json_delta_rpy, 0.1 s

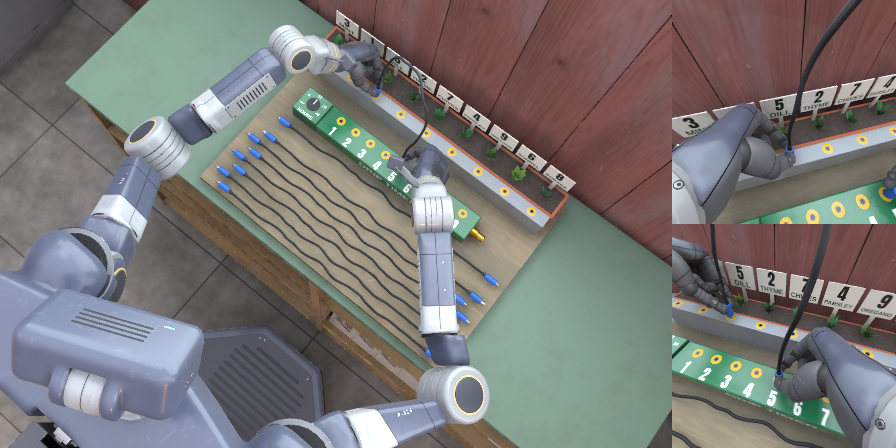R 645 -5 77, -3 54 -84, 100 1 -3, 0, tips 13 37 124, 17 58 126, 6 45 63, -10 43 56, -22 42 51. L 727 139 108, 1 -53 -85, -100 -8 4, 0, tips 16 -36 124, 16 -57 126, 7 -45 63, -10 -43 56, -22 -42 51. Base. Camera 170 -211 1363, 21 17 -96, 64 -77 1

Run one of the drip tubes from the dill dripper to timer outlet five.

{"right": {"position": {"x": -0.3, "y": 0.0, "z": 0.2}, "thumb": {"thumb_x": -1.0, "thumb_y": -7.1, "thumb_z": 2.0}, "index": {"index_x": -0.9, "index_y": 7.2, "index_z": 2.1}, "little": {"little_x": -0.4, "little_y": -0.6, "little_z": 1.0}}, "left": {"thumb": {"thumb_x": -0.1, "thumb_y": 7.1, "thumb_z": 2.0}, "index": {"index_x": -1.0, "index_y": -7.6, "index_z": 2.5}}}
